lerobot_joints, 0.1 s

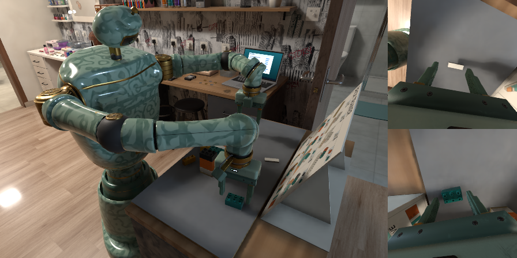R joints 107 7 -95 49 -120 109 87, 656 -88 46, -1 -1 -100, -99 -15 1, 66. L joints 103 53 -82 102 132 -120 7, 527 278 73, -1 0 -100, 99 13 -1, 66. Torso joints 209. Base. Camera 856 -522 544, -52 68 -51, 81 59 -5
{"right_j1.pos": 107.1, "right_j2.pos": 7.5, "right_j3.pos": -94.7, "right_j4.pos": 48.6, "right_j5.pos": -119.8, "right_j6.pos": 108.6, "right_j7.pos": 87.4, "right_grip.pos": 60, "left_j1.pos": 103.2, "left_j2.pos": 53.1, "left_j3.pos": -82.1, "left_j4.pos": 102.0, "left_j5.pos": 132.4, "left_j6.pos": -120.3, "left_j7.pos": 7.3, "left_grip.pos": 60, "t1.pos": 208.9, "forward.pos": 0.0, "left.pos": 0.0, "turn_left.pos": 0.0}

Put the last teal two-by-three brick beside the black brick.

{"right_j1.pos": 105.4, "right_j2.pos": 7.7, "right_j3.pos": -94.5, "right_j4.pos": 49.2, "right_j5.pos": -120.3, "right_j6.pos": 106.7, "right_j7.pos": 88.7, "right_grip.pos": 60, "left_j1.pos": 103.2, "left_j2.pos": 53.2, "left_j3.pos": -82.1, "left_j4.pos": 102.0, "left_j5.pos": 132.5, "left_j6.pos": -120.3, "left_j7.pos": 7.3, "left_grip.pos": 60, "t1.pos": 208.9, "forward.pos": 0.2, "left.pos": -0.2, "turn_left.pos": 0.0}
